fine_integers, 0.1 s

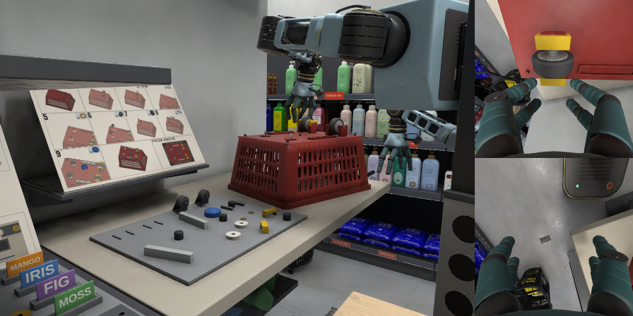R 334 -302 46, 0 0 -100, 0 100 0, 112, tips 19 -66 131, 19 66 131, -19 66 131, -19 -66 131. L 550 -16 234, 25 -2 -97, -5 100 -3, 48, tips 18 31 131, 19 -32 131, -19 -28 131, -19 28 131. Base. Camera -444 859 303, 84 -52 -17, -52 -85 0
33387,-30235,4605,0,-31392,-21,11170,1857,-6584,13116,1857,6569,13122,-1857,6569,13122,-1857,-6568,13122,55038,-1624,23415,-821,28881,-325,4765,1813,3140,13089,1857,-3245,13091,-1857,-2798,13057,-1857,2797,13050,0,0,0

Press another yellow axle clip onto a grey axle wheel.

33370,-30244,4610,0,-31404,-7,11170,1857,-6583,13117,1857,6567,13123,-1857,6567,13123,-1857,-6567,13123,55024,-1638,23854,-816,28881,-324,4546,1815,3087,13084,1857,-3153,13095,-1857,-3089,13129,-1857,3087,13121,6,28,-6
